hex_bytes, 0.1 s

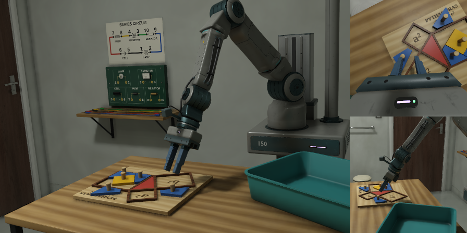R -31 359 1114, -39 86 -33, -64 1 77, 32. Base. Camera 443, -1 18 98, 100 6 0

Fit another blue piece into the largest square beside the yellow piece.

7F57B77FD800800800B59800800800
